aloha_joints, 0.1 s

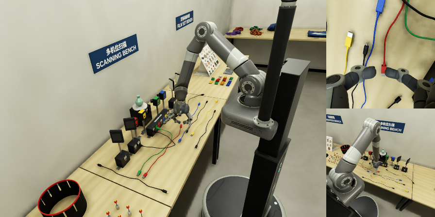R joints 5 47 15 119 -43 20 8, 502 66 56, 1 1 -100, 88 47 1, 17, tips 0 -21 158, 30 125 157, 0 19 160, -30 125 157. Torso joints 876. Base. Camera -272 1027 956, 60 -60 -52, -74 -67 -8
[0.087, 0.822, 0.258, 2.084, -0.743, 0.346, 0.143, 0.11, 0.000, -0.021, 0.158, 0.030, 0.125, 0.157, 0.000, 0.019, 0.160, -0.030, 0.125, 0.157, 0.876, 0.000, 0.000, 0.000]

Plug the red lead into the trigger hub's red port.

[0.059, 0.880, 0.225, 2.052, -0.753, 0.307, 0.162, 0.11, 0.000, -0.021, 0.158, 0.030, 0.125, 0.157, 0.000, 0.020, 0.160, -0.030, 0.125, 0.157, 0.876, 0.000, 0.000, 0.000]
